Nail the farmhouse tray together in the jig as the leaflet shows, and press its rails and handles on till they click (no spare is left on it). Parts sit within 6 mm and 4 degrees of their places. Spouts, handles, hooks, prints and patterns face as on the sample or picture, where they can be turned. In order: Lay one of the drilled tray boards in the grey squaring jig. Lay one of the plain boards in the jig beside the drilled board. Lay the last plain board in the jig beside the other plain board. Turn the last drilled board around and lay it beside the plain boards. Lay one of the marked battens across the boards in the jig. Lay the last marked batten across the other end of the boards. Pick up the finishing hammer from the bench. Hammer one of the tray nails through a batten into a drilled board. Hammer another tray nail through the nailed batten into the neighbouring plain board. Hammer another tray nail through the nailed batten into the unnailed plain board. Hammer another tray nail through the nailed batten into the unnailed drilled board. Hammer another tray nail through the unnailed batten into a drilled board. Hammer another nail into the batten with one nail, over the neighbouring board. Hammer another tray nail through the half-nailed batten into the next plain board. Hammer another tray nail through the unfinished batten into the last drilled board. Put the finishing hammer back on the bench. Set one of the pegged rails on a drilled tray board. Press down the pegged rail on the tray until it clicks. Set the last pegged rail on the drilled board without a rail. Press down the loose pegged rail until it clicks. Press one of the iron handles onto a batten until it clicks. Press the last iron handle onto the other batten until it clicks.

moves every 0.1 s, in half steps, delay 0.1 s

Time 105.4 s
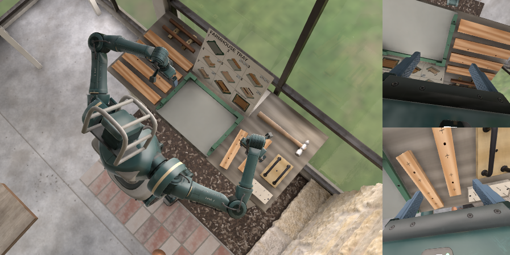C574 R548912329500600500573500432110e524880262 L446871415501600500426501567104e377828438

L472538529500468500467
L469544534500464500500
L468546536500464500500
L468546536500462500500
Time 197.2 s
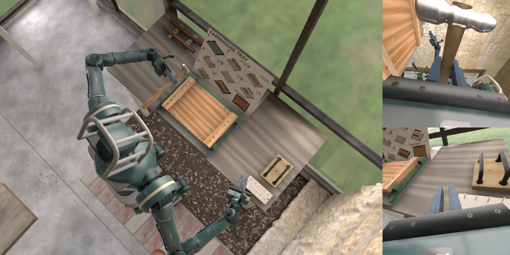C574 R542920298536531588593501462013e458906211 L454901419563498422491400495022e357873436

R530530447499506502500 L474330498513500440500e441456495
R513516467 L468322493513500442500
L485430494506500475500
R503504502 L500494503
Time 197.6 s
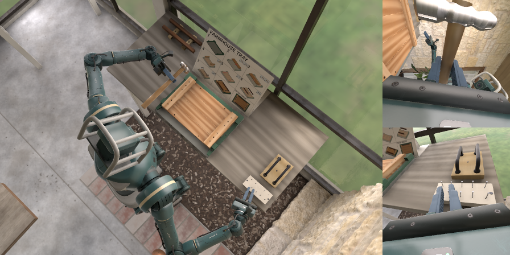C574 R549925286540532586590501457013e456908212 L452889419561491422477403493023e354870436

hold
hold
R500500500
hold
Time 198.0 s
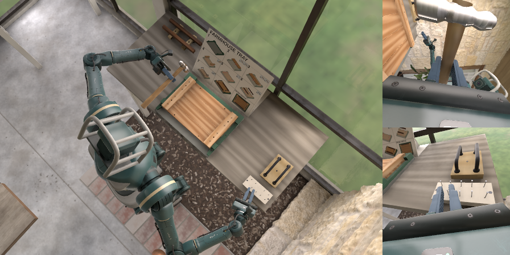C574 R549925286540532585590501457013e456908212 L452888419561489422475403494023e353871436

hold
L500498497
L498496496
hold
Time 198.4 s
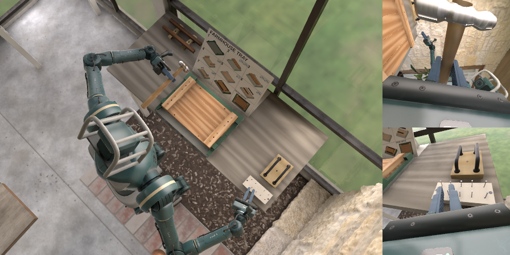C574 R549925286540533585590501457013e456908212 L452888419561489422475403494023e353871436

hold
hold
R504512508497500500500
R508524516494500501500
R508528513496500502500
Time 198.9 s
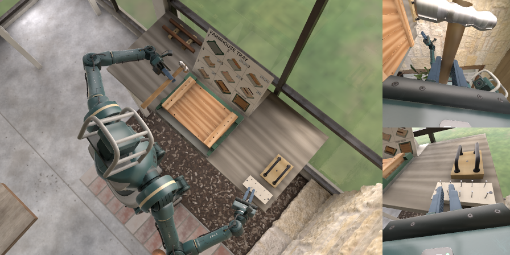C574 R549926287540533585590500457013e457908212 L452888418561489422475403494023e353870436

R504526508498500503500
R502516504
hold
hold
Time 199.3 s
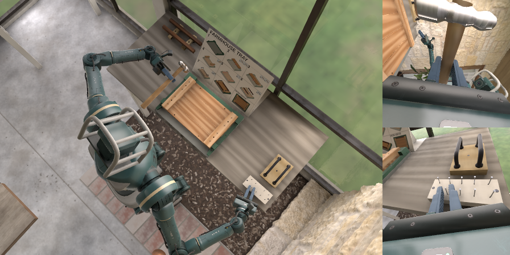C574 R551931289540536584590501457013e459909214 L452888418561489422475403494023e353870436

R498500499498500499487
hold
hold
hold
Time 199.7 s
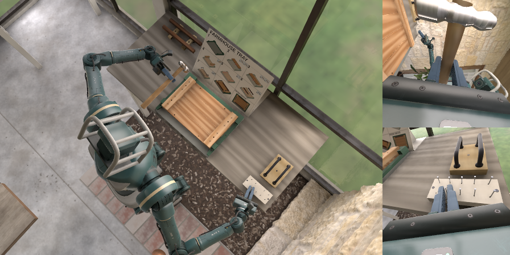C574 R551932289540536584590500457003e459908213 L452888418561489422475403494023e353870436

hold
hold
R500484500 L498500496504504498500
R500464500 L498502493507506498500
R498440503 L498502493507506498500
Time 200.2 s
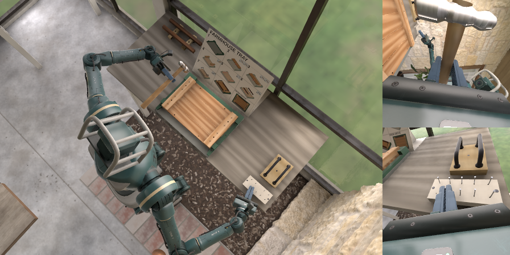C574 R551931289540536584590500457002e459908213 L452888418561489421475403494023e353870436

R492426511502496501500 L501522496505506506500
R473444542502490501500 L520634500495502544500
R453472572501484498500 L533724503487498573500e579556505
R442490589501480498500 L508568499496500519500e523514502
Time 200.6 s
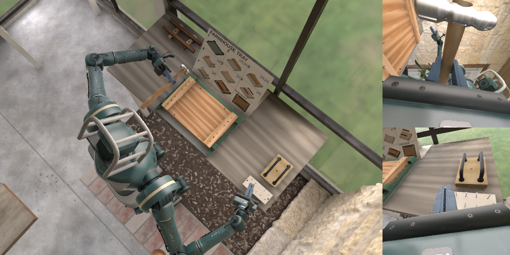C574 R548917293537536586592501460002e462902209 L453900418558499419488401493023e358873436

R438494591503478500500 L477348498513500447500e444458498
R438496589502480501500 L488438499506498482500e473480500
R438498589500480500500 L520644500494498551500e552536501
R443504592500480500500 L513588502495500526500e529524502
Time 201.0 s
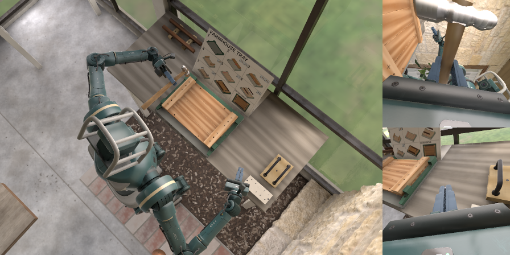C574 R534916313524535590597500475002e468901210 L453900417558498419487401493023e358873437

R441500591502478501500 L480360500510502450500e450464497
R436496585503478500500 L480406497506500472500e461472498
R438496586501480498500 L516620499493500542500e547532501
R444504591500480500500 L519620502489500537500
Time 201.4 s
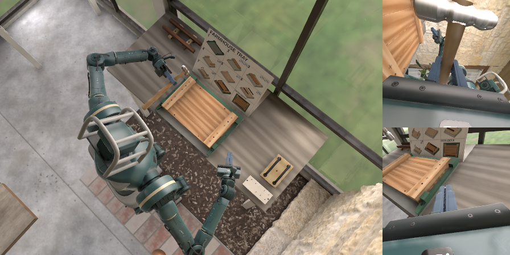C574 R521916332509535593600500490002e478902216 L453899417558499419486401491023e357872437

R444502591500480500500 L486394499507500460500
R436496585502480501500 L475378496511498463500
R436496585502480501500 L508576499497500528500e533518503
R442502589500480500500 L522642504488500546500
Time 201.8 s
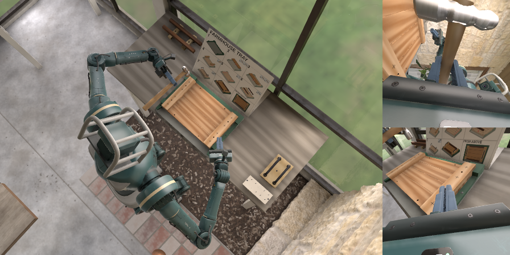C574 R510916349497535594600500503002e485911231 L453899418559497419485401492023e357873436

R444502591500478500500 L494446501501502478500
R439496584503478500500 L474360495512500454500
R436496585503480500500 L501524498500500510500e512504501
R442502587500482500500 L523656502489498552500e560540503
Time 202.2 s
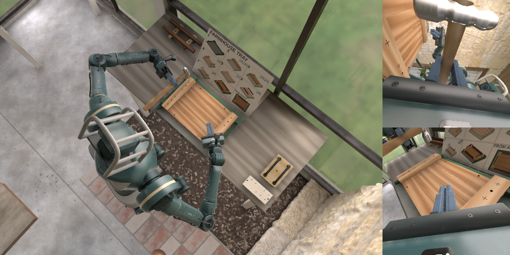C574 R495916371480534592598500521002e489919250 L453899417558498419485401491023e357873436

R445502589499480502500 L502496501498500496500e496500499
R439496584500480500500 L474348498511500448500e440456497
R436496582501480498500 L496478499504500495500e494492501
R441500581503480500500 L523660502492500554500e560542500
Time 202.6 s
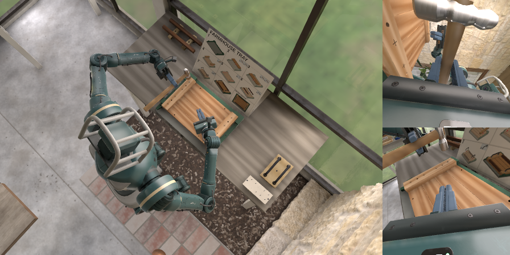C574 R482916390467534588594501535002e489922271 L453900417558497419485401493023e358873436

R455504573502484501500 L508544503496500512500e513512500
R462498557500488500500 L474330498512500441500e437454497
R477494528500492500500 L468318493513500442500
R492498507 L485424494
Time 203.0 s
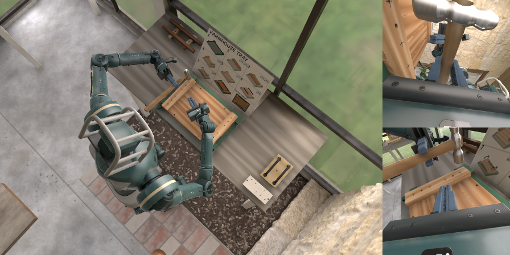C574 R472916405457533584589501546002e488920288 L454908418558500419493400495023e358873436

L500490500499502494500
L502498501
R498498499 L500496500500500497500
L500498500
